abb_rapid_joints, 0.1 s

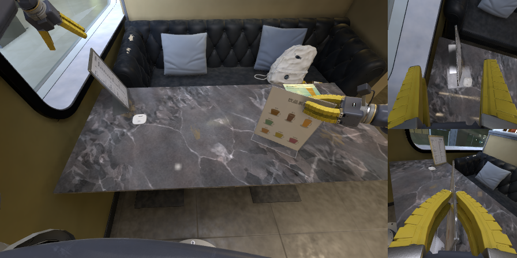R joints 26 56 -20 94 -74 65 -86, 616 -335 294, 42 87 -26, 90 -42 5, 3. L joints 84 52 -59 52 -140 96 -2, 775 631 399, 47 4 -88, 46 -86 21, 110. Camera 96 10 729, 63 8 -77, 13 -99 0
T_ROB_R: MoveAbsJ [26.0,56.2,-20.2,93.9,-74.2,65.0,-85.6], vmax, fine, tool0;
T_ROB_R: g_MoveTo 2.9;
T_ROB_L: MoveAbsJ [84.0,51.7,-58.5,52.3,-139.9,95.9,-1.7], vmax, fine, tool0;
T_ROB_L: g_MoveTo 110.1;

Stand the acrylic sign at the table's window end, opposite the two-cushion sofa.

T_ROB_R: MoveAbsJ [26.1,54.2,-22.3,100.2,-77.3,59.9,-78.5], vmax, fine, tool0;
T_ROB_R: g_MoveTo 0.4;
T_ROB_L: g_MoveTo 110.0;
